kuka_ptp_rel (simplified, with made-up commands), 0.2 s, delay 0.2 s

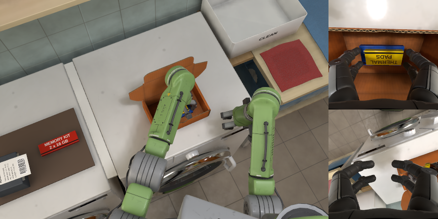R joints 6 -29 87 61 65 -145 -36, 479 -209 118, 14 11 -98, -3 99 11, 34, tips 19 -25 130, 18 25 130, -18 25 130, -18 -25 130. L joints -23 20 56 18 39 -116 -8, 577 -10 33, 0 0 -100, -34 94 0, 103, tips 18 60 147, 18 -59 147, -18 -59 147, -18 60 147. Torso joints 723. Base. Camera 89 81 1274, 37 -3 -93, -8 -100 0

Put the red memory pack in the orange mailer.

L: PTP_REL {A1 0.27, A2 -1.44, A3 5.55, A4 -1.12, A5 2.66, A6 -4.60, A7 2.39}
L: GRIP(103.7)
